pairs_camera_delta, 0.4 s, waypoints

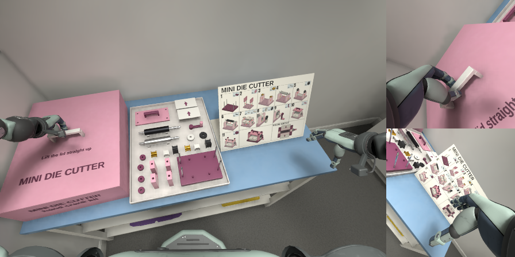R 400 71 557, 1 58 82, -34 -77 54, 81, tips 13 -11 103, 18 89 104, 3 90 105, -10 90 102. L -496 15 683, -6 54 84, 22 82 -52, 12, tips 14 -25 105, 18 -49 105, 7 -49 106, -8 -36 47. Base. Head 0 55. Camera 741, 0 -58 -82

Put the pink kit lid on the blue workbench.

R: position x=+0 y=+0 z=+0 thumb thumb_x=-1 thumb_y=+0 thumb_z=+0 ring ring_x=+0 ring_y=+0 ring_z=+0 | L: position x=+1 y=-1 z=+0 rotation rx=+0.0 ry=-0.1 rz=-0.1 grip=+7 thumb thumb_x=+0 thumb_y=+4 thumb_z=+0 index index_x=+0 index_y=-5 index_z=+0 middle middle_x=+2 middle_y=-4 middle_z=+0 ring ring_x=+0 ring_y=+0 ring_z=+0 | base forward=+0 left=+0 turn_left=-0.1
